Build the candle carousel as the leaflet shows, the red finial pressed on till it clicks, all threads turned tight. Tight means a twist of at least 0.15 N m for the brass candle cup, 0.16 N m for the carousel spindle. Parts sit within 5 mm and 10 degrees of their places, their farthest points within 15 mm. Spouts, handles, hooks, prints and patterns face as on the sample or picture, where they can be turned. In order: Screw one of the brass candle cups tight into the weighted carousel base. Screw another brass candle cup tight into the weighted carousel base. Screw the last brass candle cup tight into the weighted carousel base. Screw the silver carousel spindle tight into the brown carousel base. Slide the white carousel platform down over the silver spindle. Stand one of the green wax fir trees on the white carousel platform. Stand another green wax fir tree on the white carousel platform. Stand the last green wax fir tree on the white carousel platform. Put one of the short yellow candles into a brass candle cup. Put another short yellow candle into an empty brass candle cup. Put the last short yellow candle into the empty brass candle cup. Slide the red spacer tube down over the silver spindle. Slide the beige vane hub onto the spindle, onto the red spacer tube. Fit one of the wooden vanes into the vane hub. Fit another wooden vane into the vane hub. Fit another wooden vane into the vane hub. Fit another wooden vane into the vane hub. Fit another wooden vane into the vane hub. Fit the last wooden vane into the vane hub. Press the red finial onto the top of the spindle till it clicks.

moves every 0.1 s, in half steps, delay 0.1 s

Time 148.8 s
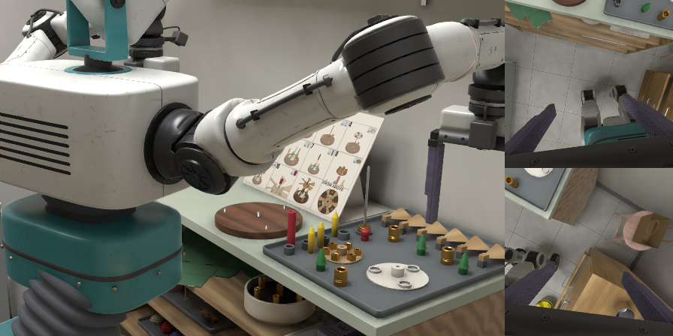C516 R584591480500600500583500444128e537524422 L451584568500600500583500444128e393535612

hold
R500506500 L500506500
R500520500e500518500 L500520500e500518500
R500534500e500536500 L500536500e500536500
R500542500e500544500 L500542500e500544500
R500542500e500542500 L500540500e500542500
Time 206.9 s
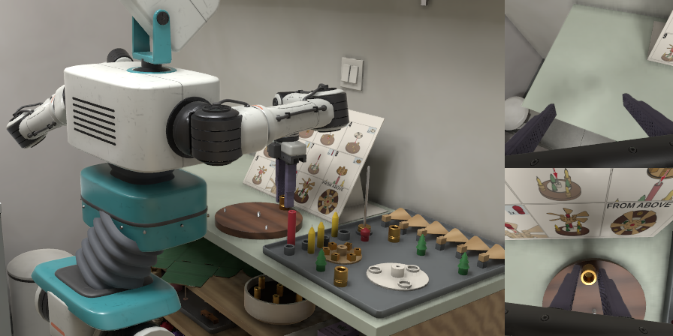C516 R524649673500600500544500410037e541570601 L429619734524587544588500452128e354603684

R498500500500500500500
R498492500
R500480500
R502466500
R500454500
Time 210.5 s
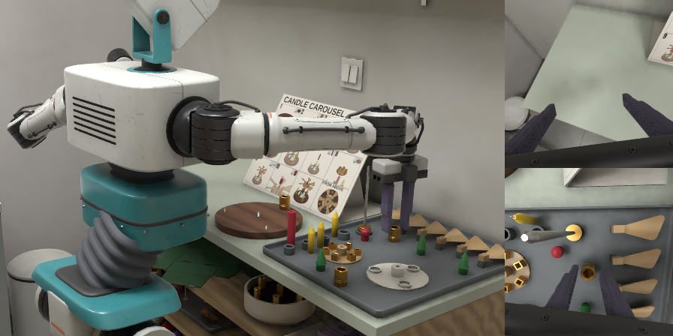C516 R588650630500600500590500544041e563574560 L429619734524587544588500452128e354603684

hold
hold
R500500500
R500500500500500500497
hold
hold
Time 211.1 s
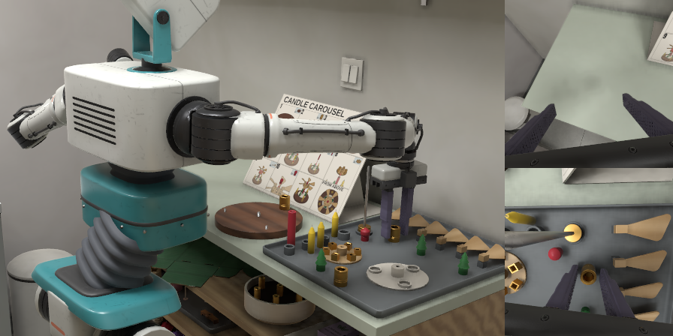C516 R588652630500600500590500544041e563575559 L429619734524587544588500452128e354603684

R500500500500500500497
hold
R500500500500500500497
hold
R500500500500500500497
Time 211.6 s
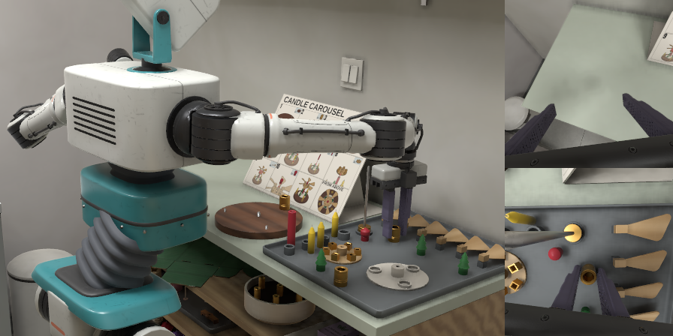C516 R588652630500600500590500544032e563575560 L429619734524587544588500452128e354603684

hold
R500500500500500500497
hold
R500500500500500500497
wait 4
R500486500
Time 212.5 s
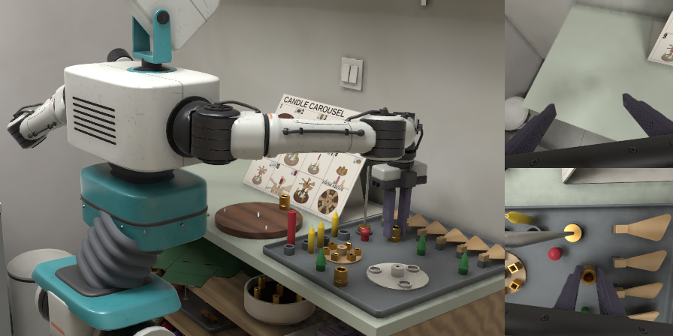C516 R588652630500600500590500544028e563575560 L429619734524587544588500452128e354603684

R500472500
R500454500e502474496
R500438500e500468498
R500418500e498462496
R500406500e496458498
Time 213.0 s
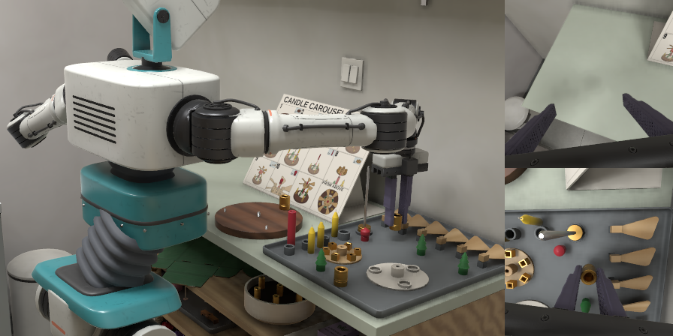C516 R588640630500600500590500544028e563568559 L429619734524587544588500452128e354604684

R498398500500498500500e496456502
R494398502500496500500e494456506
R486402505500490500500e493460510
R475408510498478500500e489460515
R453422517498460500500e487460515
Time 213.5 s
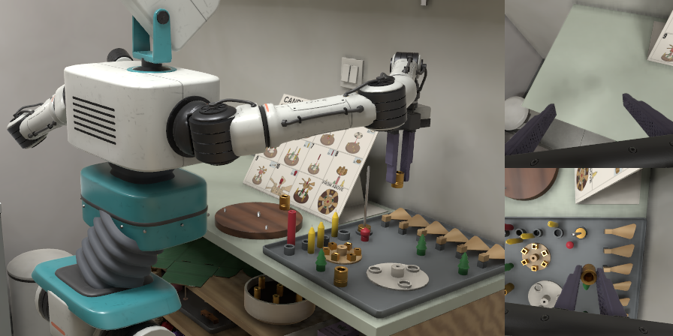C516 R587615630500600501588500547028e561558560 L429619734524587544588500452128e354603684

R431442524500444500500
R416476529500430500500
R410504531500422500500
R408518532498422502500
R406522532500422502500e496508526
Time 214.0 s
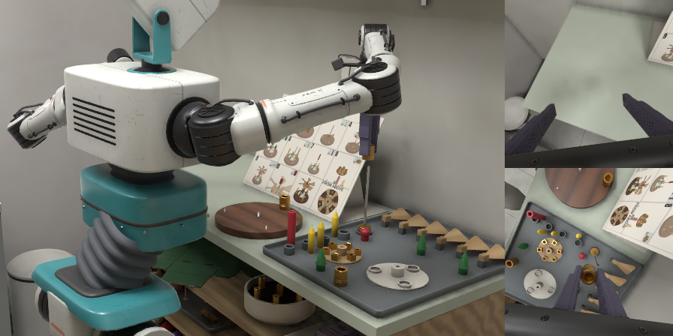C516 R565604638501600500542500591028e559553565 L429619734524587544588500452128e354603684

R406524532500422502500e494508528
R408524532500422502500e490508537
R408524532500422500500e487508543
R408522532500422500500e485510545
R408522534500422502500e481512549
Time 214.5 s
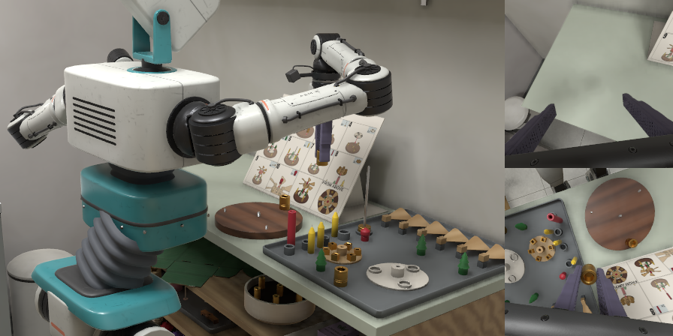C516 R541610646501600500475500597028e557555573 L429619734524587544588500452128e354604684

R408524532500424502500e477512551
R408522532500422500500e473514554
R408522534502422500500e469510554
R408524534502422502500
R408524532500422502500
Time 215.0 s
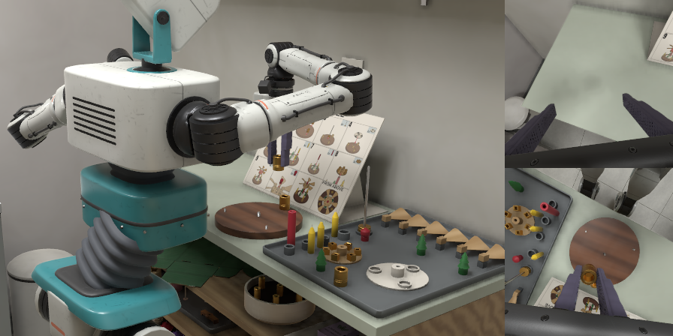C516 R513617656501600500411501546028e548559592 L429619734524587544588500452128e354603684

R408524532500422500500
R410528531500424500500
R421546527500434500500
R437566522502448502500e466532534
R461576512502466502500e481536519
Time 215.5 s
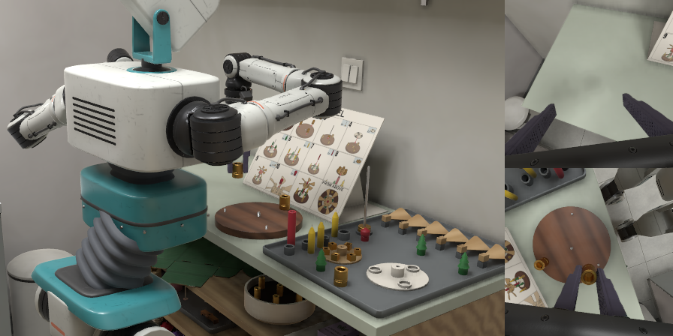C516 R489628664501600500402500479028e535566606 L428619734524587544588500452128e354603684

R480578507502482500500e491540511
R492562502e496532506
R498538500500498500500e500516500
R500516500
hold
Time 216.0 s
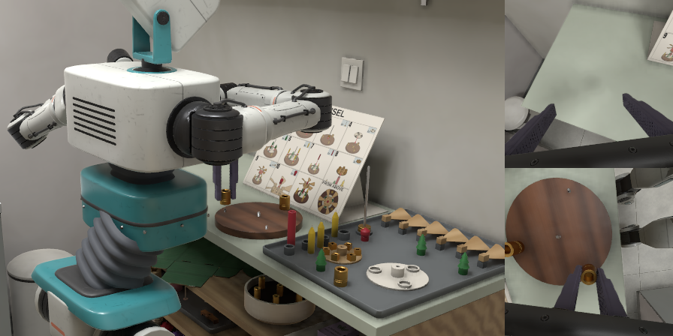C516 R485644665500600500406500466028e533573608 L429619734524587544588500452128e354604684

hold
hold
R500506500
R500514500
R500514500
R500512500
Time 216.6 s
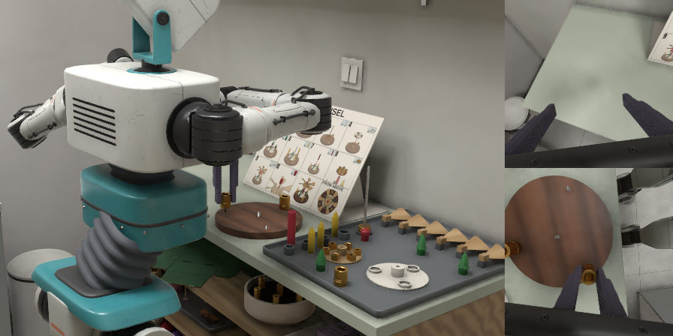C516 R485645665500600500406500467028e533573608 L429619734524587544588500452128e354604684

R500510500
R500510500
hold
hold
R500504500500546500500
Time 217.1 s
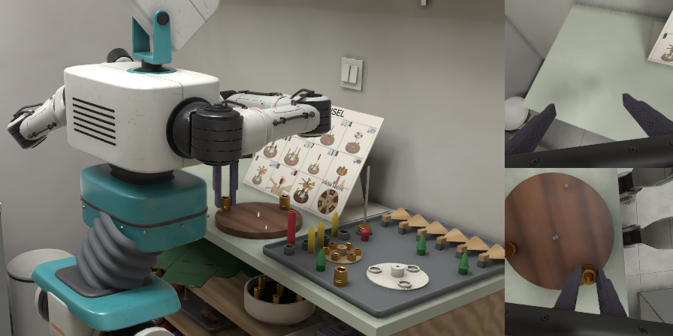C516 R485647665500600500406500467028e533575608 L429619734524587544588500452128e354604684

R500504500500590500500
R500504500500604500500
R500504500500606500500e502500498
R500504500500606500500
R500504500500606500500
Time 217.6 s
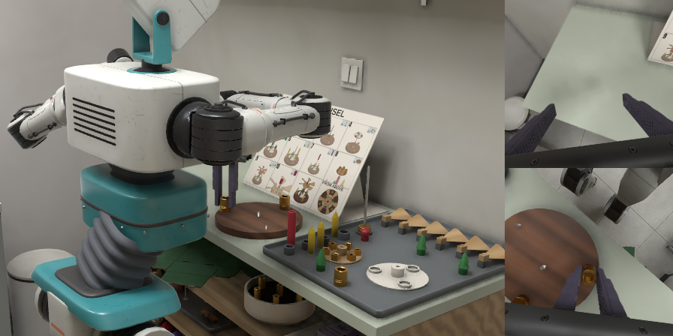C516 R485647665500600500417500556028e533575608 L428619734524587544588500452128e354604684

R500504500500606500500
R500504500500606500500e502500498
R500504500500606500500
R500504500500606500500
R500504500500606500500
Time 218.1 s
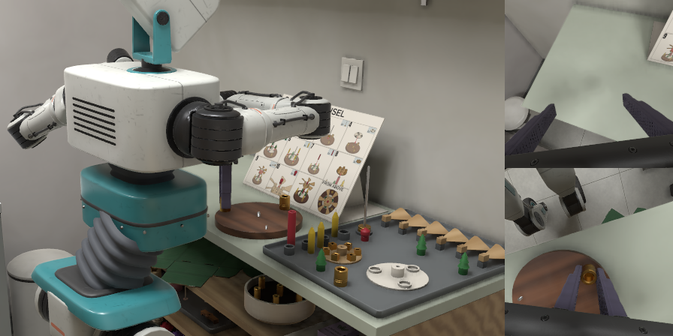C516 R485647665500600500493500600028e533576608 L429619734524587544588500452128e354604684

R500504500500606500500e500500500
R500504500500606500500
R500504500500606500500
R500504500500606500500
R500504500500606500500
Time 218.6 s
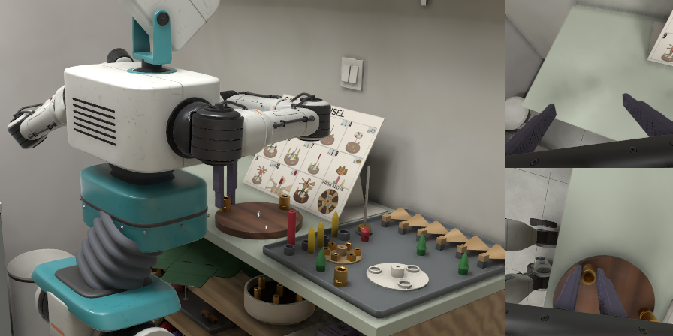C516 R485647665500600500586500551028e533577608 L429619734524587544588500452128e354604684

R500504500500606500500e502500498
R500504500500606500500
R500504500500606500500
R500504500500606500500
R500504500500606500500
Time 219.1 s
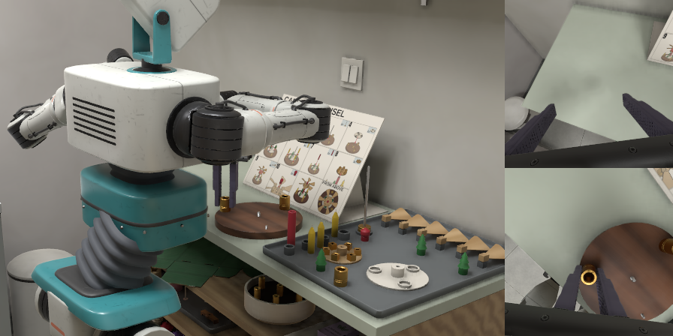C516 R485648665500600500589500455028e533579608 L429619734524587544588500452128e354604684

R500504500500606500500e502502498
R500504500500606500500
R500504500500606500500
R500504500502606500500
R500504500502606500500
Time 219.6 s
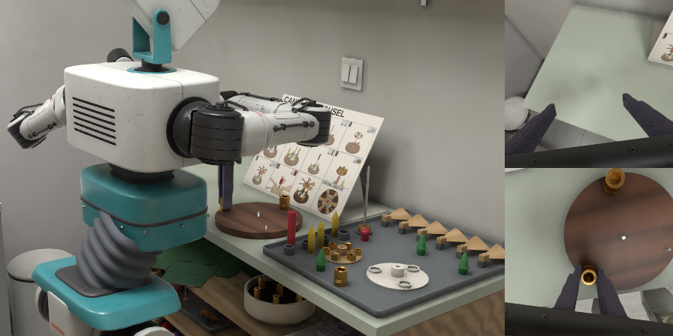C516 R485648665500600500520500402028e533580608 L429619734524587544588500452128e354604684

R500504500500606500500e500508498
R500504500500600502500
R500504500500562502500
R500504500500522500500
hold
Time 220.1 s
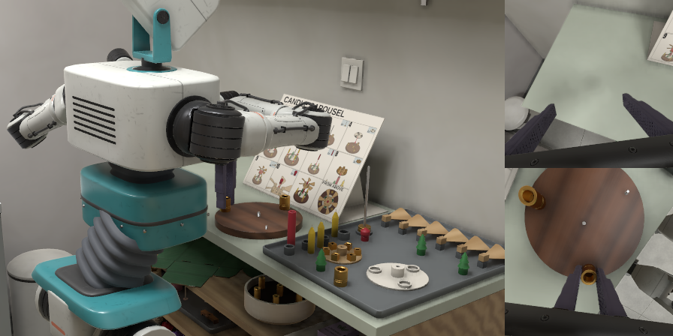C516 R485648665500600500446500416028e533582607 L429619734524587544588500452128e354603684

hold
R500504500500500500510
hold
hold
hold
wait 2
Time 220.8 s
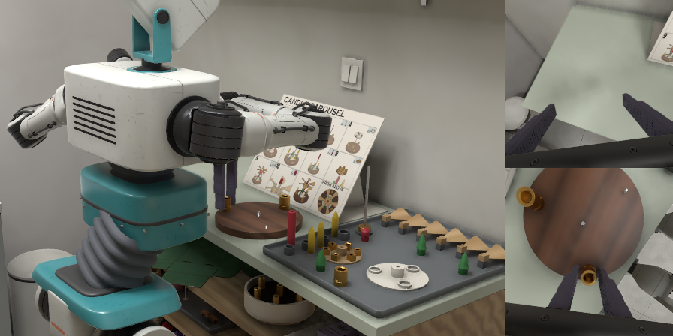C516 R485648665500600500446500416038e533582607 L429619734524587544588500452128e354603684

R500500500500492500500
R500500500500454500500e502492500
R500500500500414500500
R500498500500396500500
R500498500500392500500e500488502
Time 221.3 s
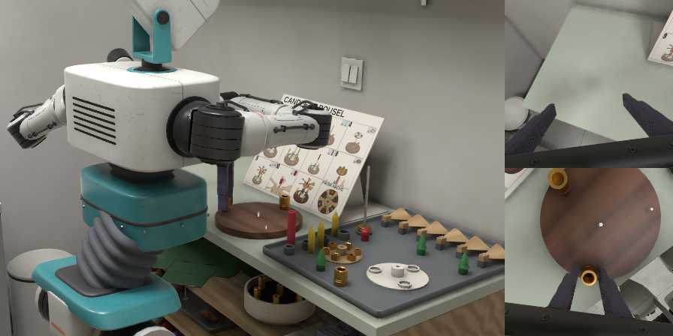C516 R485648665500600500487500401038e533581607 L429619734524587544588500452128e354603684

R500500500500392500500
R500500500500392500500
R500500500500392500500
R500500500500392500500e498492502
R500500500500392500500
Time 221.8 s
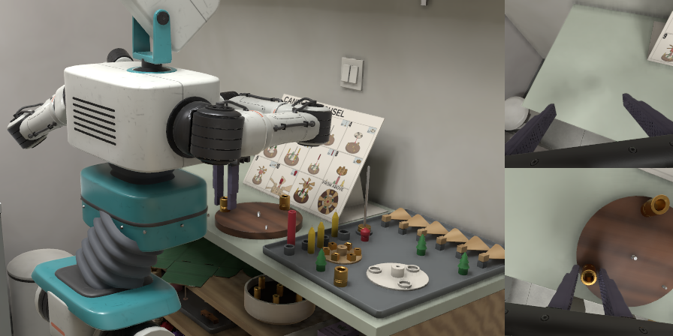C516 R485648665499600500585500447038e533579607 L429619734524587544588500452128e354603684

R500500500500392500500
R500500500500392500500
R500500500500392498500e498492502
R500500500500392498500
R500500500500392500500
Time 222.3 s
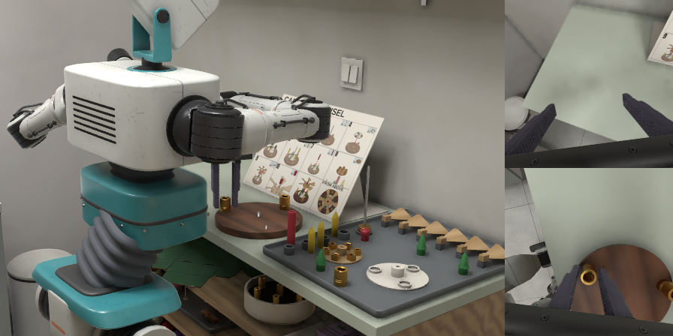C516 R485648665500600500589500546038e533578608 L429619734524587544588500452128e354603684

R502500500500392500500
R500500500500392500500e502488500
R500500500500392500500
R500498500500392500500
R500498500500392500500
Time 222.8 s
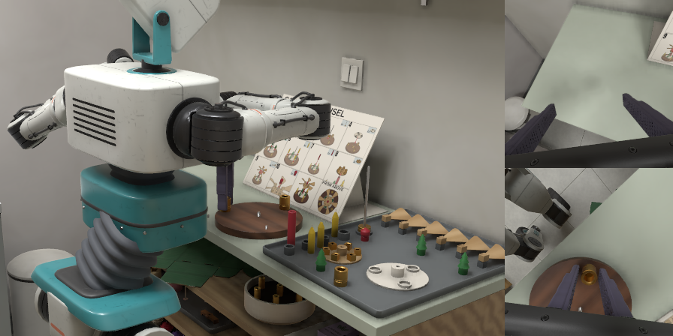C516 R485648665500600500515500599038e533576608 L429619734524586544588500452128e354604684

R500500500500392500500
R500500500500392500500e500496500
R500500500500392500500
R500500500500392500500
R500500500500392500500e500496500
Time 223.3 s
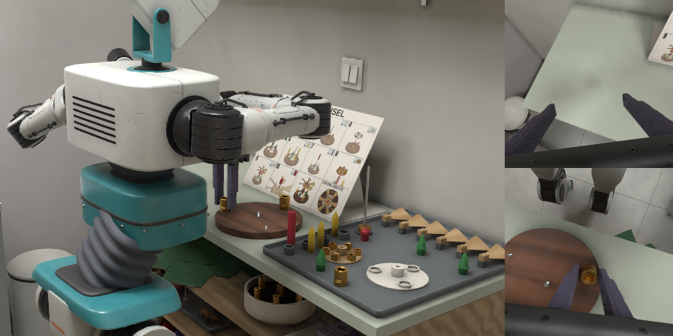C516 R485648665500600500423500563038e533576608 L429619734524587544588500452128e354603684

R500500500500392500500
R500500500500392500500
R500500500500392500500
R500500500500400500500
R500500500500438500500e502492500
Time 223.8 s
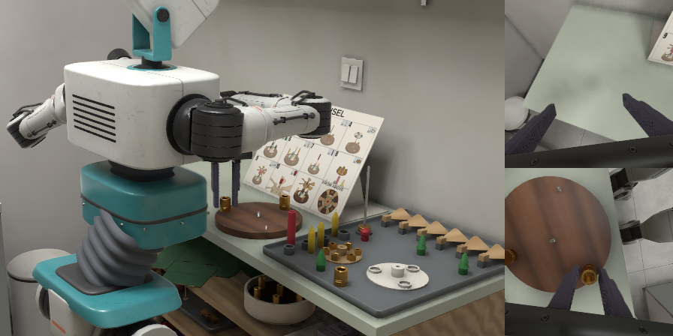C516 R485648665500600500409500458038e533576608 L429619734524587544588500452128e354603683

hold
hold
R500498500500500500497
hold
hold
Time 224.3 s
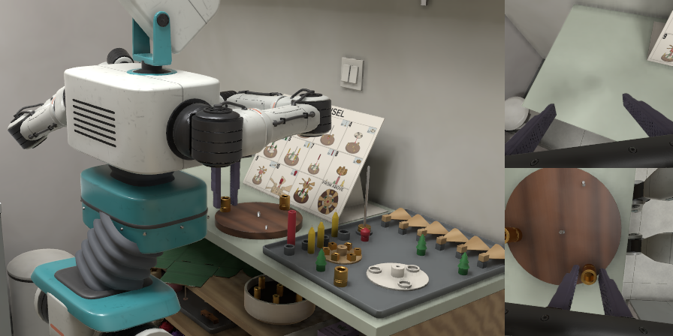C516 R485648665500600500413500450038e533574608 L429619734524586544588500452128e354604684

hold
hold
hold
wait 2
R500500500500500500497
hold
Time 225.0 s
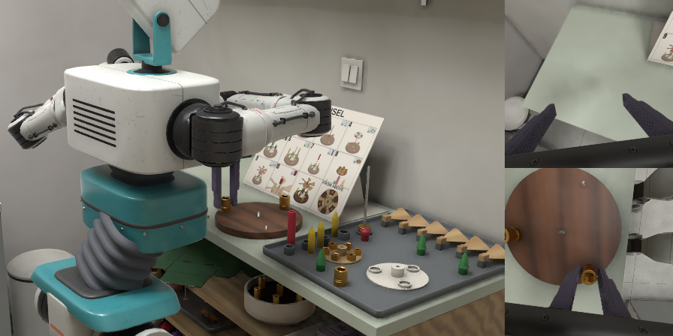C516 R485648665500600500413500450032e533574608 L429619734524587544588500452128e354604684

R500500500500500500497
hold
R500500500500500500497
hold
R500500500500508500500
R500500500500546500500
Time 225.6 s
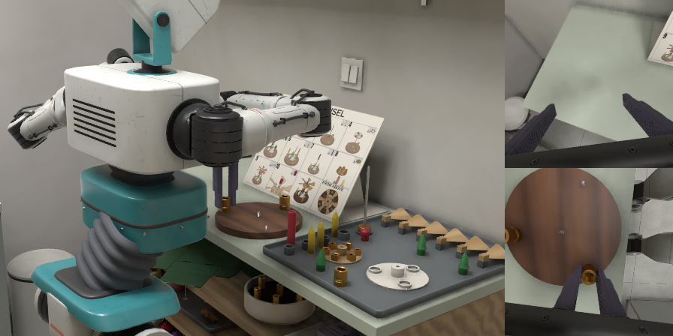C516 R485648665500600500412500452028e533575608 L429619734524587544588500452128e354604684

R500500500500586500500
R500500500500604500500
R500502500500608502500e498500502
R500502500500610502500
R500502500500610500500
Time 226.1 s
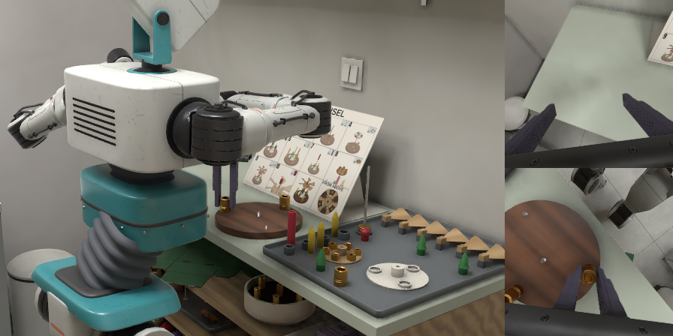C516 R485648665500600500406500533028e533575608 L429619734524587544588500452128e354604684

R500502500500608500500
R500502500500608500500e500500500
R500502500500608500500
R502502500500608500500
R502502500500608500500
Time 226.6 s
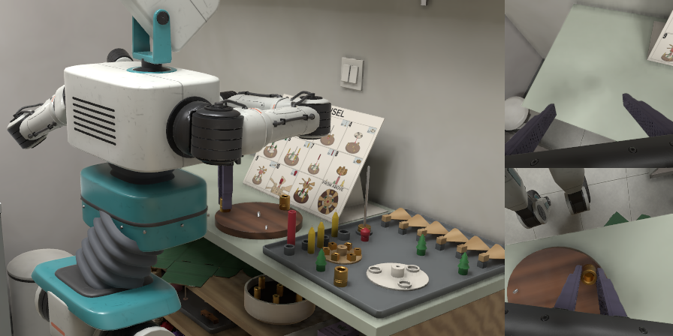C516 R485648665500600500481500598028e533576608 L429619734524587544588500452128e354604684

R502502500500608500500e500502500
R502502500500608500500
R500502500500610500500
R500502500500610500500e500500500
R500502500500608500500
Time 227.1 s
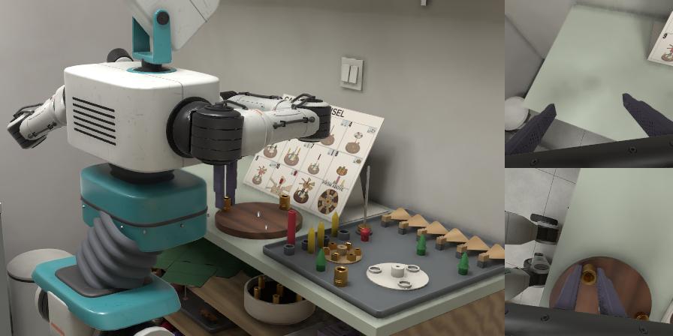C516 R485648665500600500575500566028e533577608 L429619734524587544588500452128e354604684

R500502498500608500500
R500502498500608500500
R500502498500608500500
R500502498500608502500e500504500
R500502498500608502500
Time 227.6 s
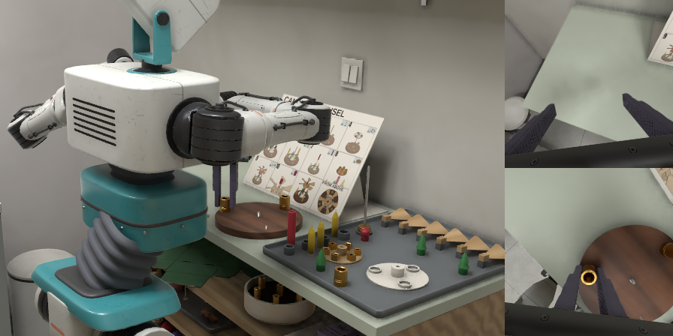C516 R485648665500600500595500469028e533579608 L429619734524587544588500452128e354604684

R500502498500608500500
R500502500500608500500e498508500
R500504500500608502500
R500504500500608502500e500504500
R500504500500608500500
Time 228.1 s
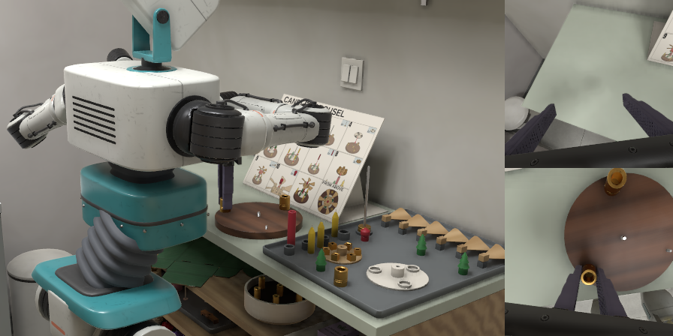C516 R485648665500600501521501402028e533580607 L428619734524587544588500452128e354603684

R500504500500608500500
R500504500500602502500
R500504500500564502500
hold
hold
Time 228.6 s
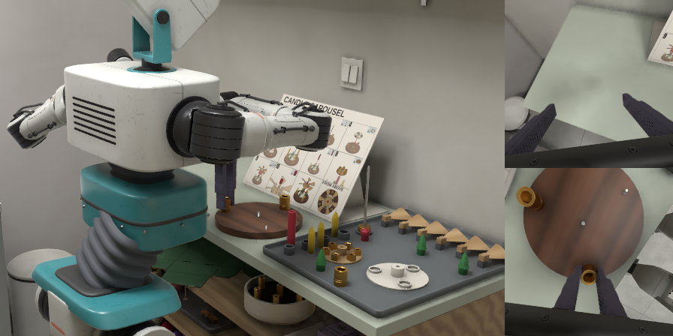C516 R485648665500600500445500417028e533582607 L429619734524587544588500452128e354603684

R500502500500500500500
hold
hold
R500502500500498500509
hold
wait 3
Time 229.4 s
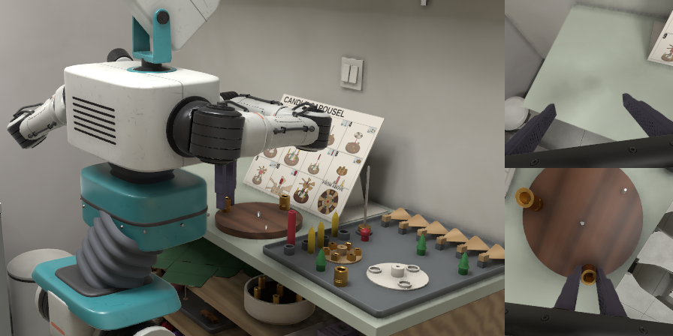C516 R485648665500600500444500417037e533582607 L429619734524587544588500452128e354603684

hold
R500500500500492500500
R500500500500454500500e500490502
R500500500500412500500
R500500500500394500500
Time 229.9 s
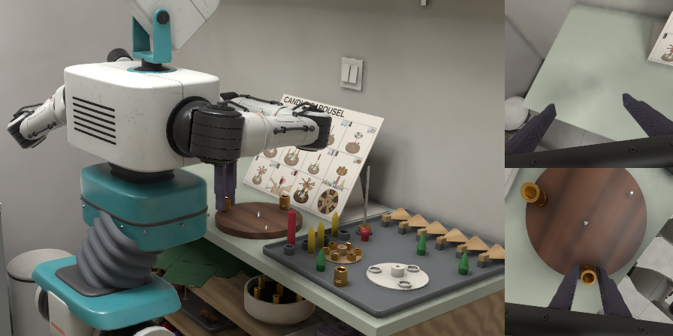C516 R485648665500600500458500409037e533582607 L429619734524587544588500452128e354603684

R498500500500392500500
R500500500500392500500e500488502
R500500500500392500500
R500498500500392500500
R500498500500392500500
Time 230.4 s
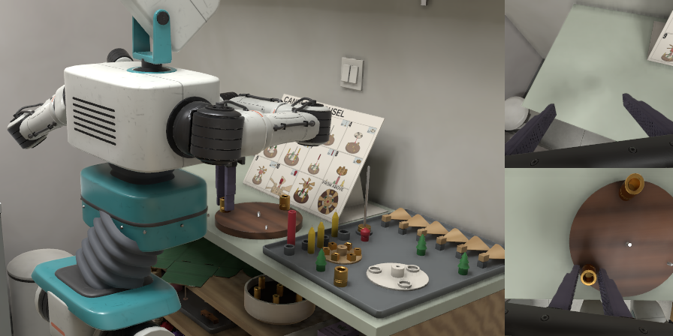C516 R485648665500600500556500417037e533579607 L429619734524587544588500452128e354604684

R500500500500392500500e498492502
R500500500500392500500
R500500500500392500500
R500502500500392498500
R500500500500392498500
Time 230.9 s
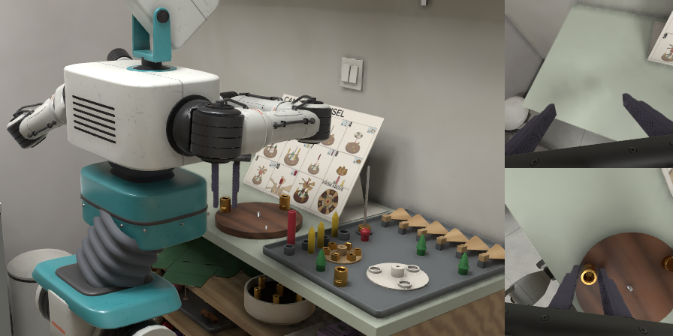C516 R485648665500600500600500506037e533578607 L428619734524587544588500452128e354603683

R500498500500392500500e500488502
R500500500500392500500
R502500500500392500500
R500498500500392500500
R500500500500392500500
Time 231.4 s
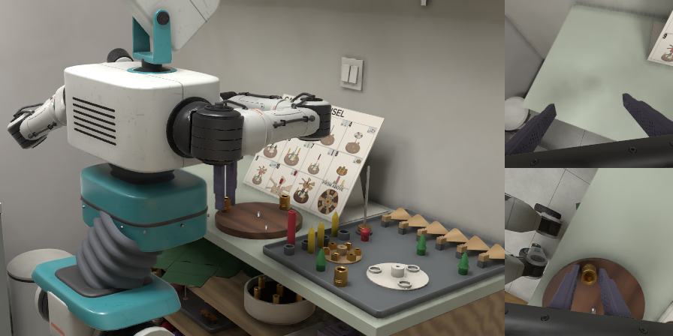C516 R485648665500600500536500593037e533577608 L429619734524587544588500452128e354603684

R500500500500390500500e500494500
R500500500500390500500
R500500500500392500500
R500500500500392500500
R500498502500392500500e500494500
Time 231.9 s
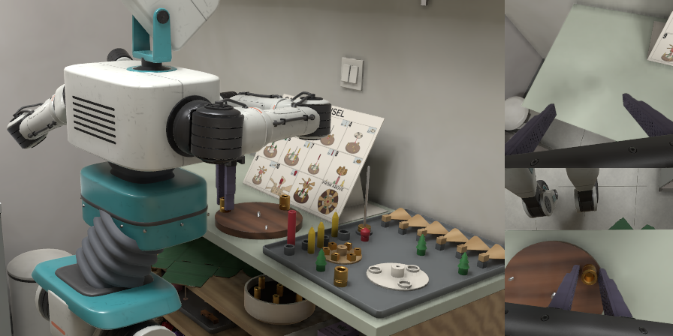C516 R485648665500600500437500578037e533576608 L429619734524587544588500452128e354603684

R500500500500392500500
R500500500500392500500
R500500500500392500500e500496500
R500500500500392500500
R500500500500400500500
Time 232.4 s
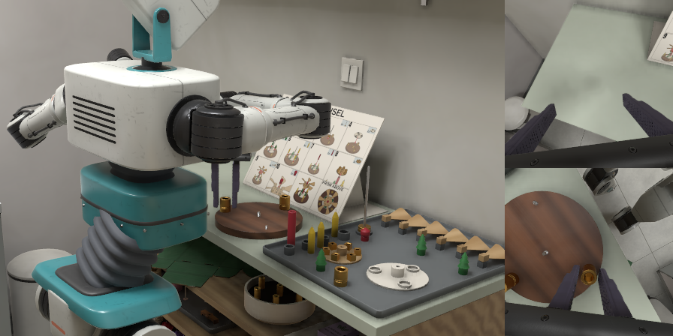C516 R485648665500600500400500496037e533575608 L429619734524587544588500452128e354603683

R500500500500438500500
R500500500500478500500
hold
R500500500500500500497
hold
hold
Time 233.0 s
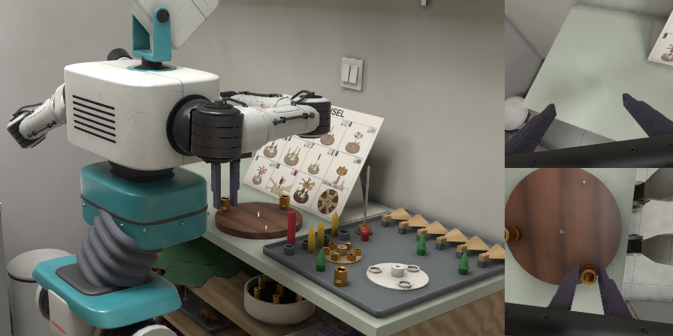C516 R485648665500600500414500449037e533575608 L429619734524587544588500452128e354603683

hold
hold
R500500500500502500497
hold
R500500500500500500497
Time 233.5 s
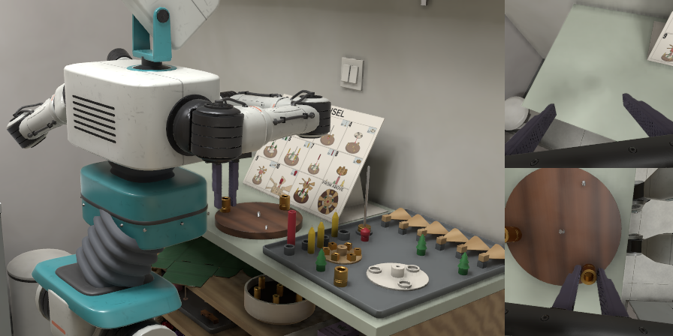C516 R485648665500600500413500450031e533575608 L429619734524587544588500452128e354603683

hold
R500500500500500500497
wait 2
R500500500500508500500
R500500500500546500500e500498500
R500502500500586502500
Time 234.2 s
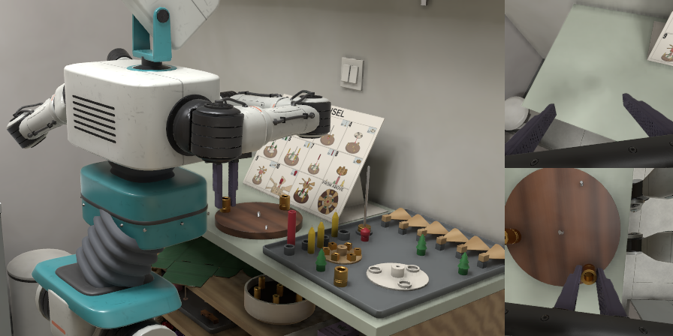C516 R485648665500600500410500456028e533575608 L429619734524587544588500452128e354603683

R500502500500604500500e500500500
R500502500500608500500
R500502500500608500500
R500502500500608500500e500500500
R500502500500610500500
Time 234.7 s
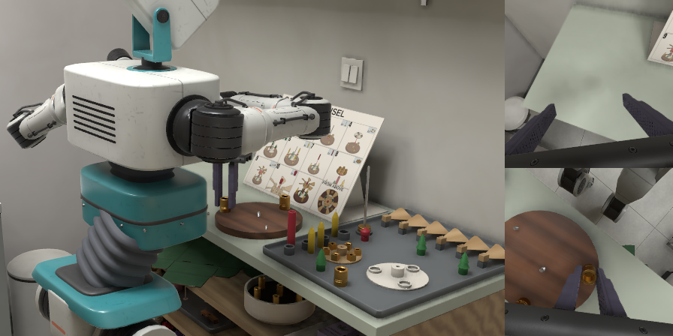C516 R485648665500600500414500551028e533576608 L429619734524587544588500452128e354603683

R500502500500610500500
R500502500500608500500e502504498
R500502500500608500500
R500502500500608500500
R500502500500608500500e500502500
